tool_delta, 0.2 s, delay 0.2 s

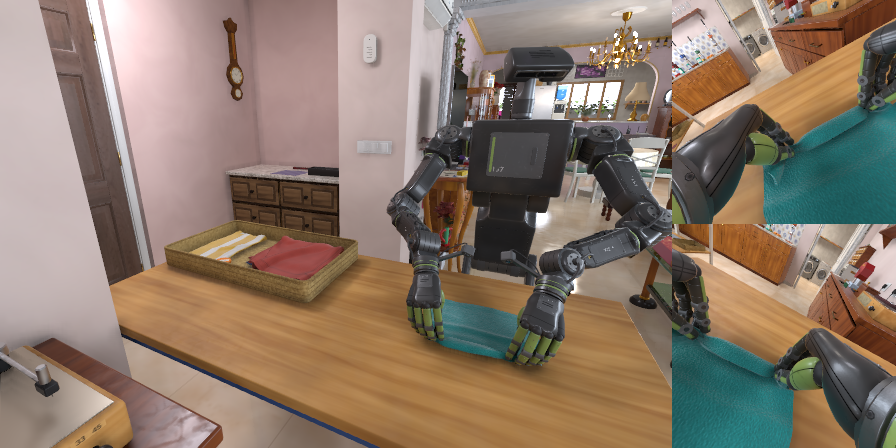R 227 472 642, 16 95 -28, -40 -20 -90, 0, tips 15 41 125, 21 49 125, 4 49 127, -12 47 122, -28 49 109. L 365 473 575, -31 95 -4, 48 20 85, 1, tips 15 -37 126, 22 -54 127, 3 -54 127, -13 -47 122, -27 -49 109. Base. Camera 1295, 0 31 95, 100 1 0

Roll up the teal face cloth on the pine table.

R504500488496500499500t500509497i499495498m501495497r500500500l500500500 L503500489502500502499t500487497i499508498m501505497r500500500l500500500 B500500500
